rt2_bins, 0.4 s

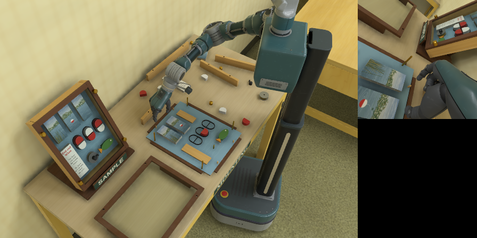R 483 130 81, 1 0 -100, 50 87 0, 40, tips 15 9 124, 15 85 125, 6 43 74, -10 40 65, -21 40 58. Base. Camera 133 1117 1326, 17 -61 -77, -97 -26 0

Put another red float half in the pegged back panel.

0 180 71 129 127 128 78 148 128 128 128 128 128 128 128 128 128 128 128 129 128 128 128 128 128 128
